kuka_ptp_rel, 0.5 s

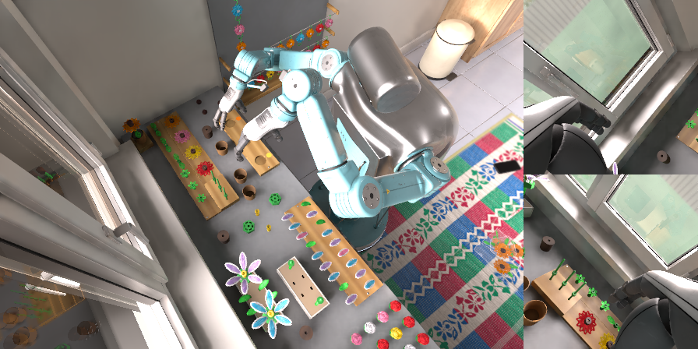R joints 44 56 -9 127 64 -96 24, 474 -304 272, -1 0 -100, 96 27 -1, 96, tips 15 -11 123, 23 102 125, 6 105 125. L joints 125 6 -61 83 72 -115 69, 492 4 523, 0 0 -100, -100 0 0, 96, tips 15 12 123, 21 -106 124, 4 -106 125. Torso joints 228. Base. Camera 661 441 1248, -17 -44 -88, -91 42 -3

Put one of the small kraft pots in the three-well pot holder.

R: PTP_REL {A1 -3.71, A2 -5.00, A3 -6.50, A4 -4.16, A5 -2.37, A6 9.00, A7 -12.24}
R: GRIP(71.5)
R: SET_thumb({thumb_x 0.2, thumb_y 13.5, thumb_z 1.2})
R: SET_index({index_x 0.7, index_y -8.4, index_z 0.3})
R: SET_middle({middle_x -0.1, middle_y -11.3, middle_z 0.0})
